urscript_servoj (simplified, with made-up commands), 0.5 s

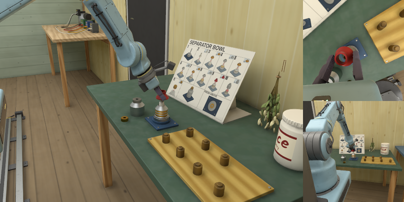R joints -10 54 -12 98 60 -6 146, 702 -17 107, 54 -19 -82, -32 -95 1, 46. Torso joints 482. Base. Camera 287 -787 449, 40 83 -38, 90 -43 0
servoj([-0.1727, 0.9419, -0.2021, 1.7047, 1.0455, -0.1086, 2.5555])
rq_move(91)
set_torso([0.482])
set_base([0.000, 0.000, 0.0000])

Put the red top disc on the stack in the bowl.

servoj([-0.0923, 0.9964, -0.0826, 1.6966, 1.0146, -0.2219, 2.5955])
rq_move(125)
